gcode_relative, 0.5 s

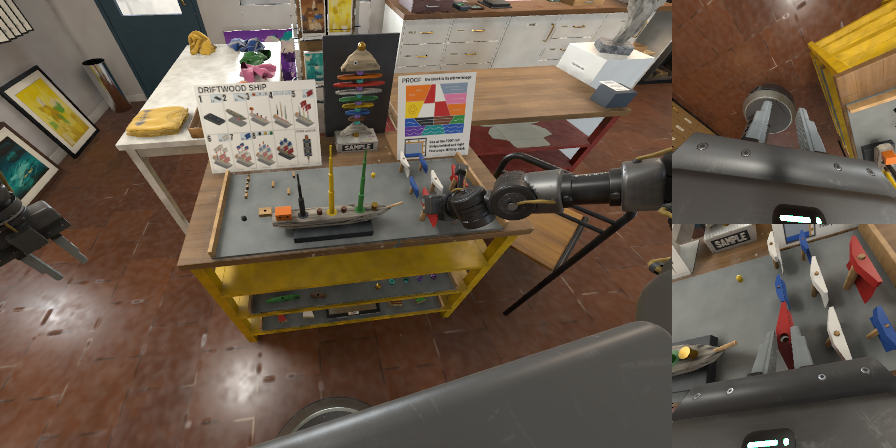R 592 -430 903, 76 -10 -64, -13 -99 0, 20. L 526 422 1001, -11 -9 -99, 67 -74 -1, 35. Base. Camera 125 -20 1453, 62 -16 -76, -26 -97 0

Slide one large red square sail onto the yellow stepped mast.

T1 G91 G1 X-0.1 Y4.4 Z107.0 A0.0 B0.0 C0.0 S0.0
